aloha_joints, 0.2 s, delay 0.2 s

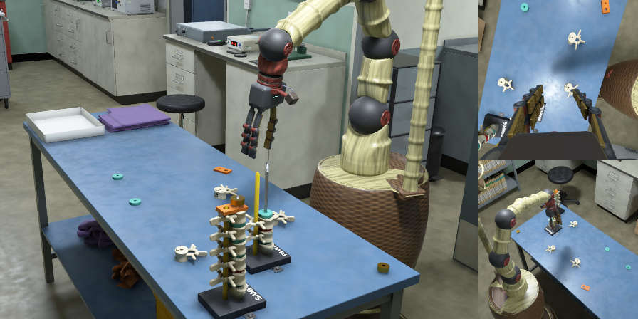R joints -32 -7 30 92 -10 66 93, 472 221 242, 8 -14 -99, -84 -54 1, 67. Torso joints 109. Base. Camera 923 1625 749, -25 -90 -35, -96 26 2
[-0.553, -0.128, 0.528, 1.599, -0.176, 1.151, 1.619, 0.51, 0.109, 0.000, 0.000, 0.000]

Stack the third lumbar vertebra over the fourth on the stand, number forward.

[-0.423, -0.085, 0.555, 1.590, -0.179, 1.171, 2.108, 0.51, 0.109, 0.000, 0.000, 0.000]
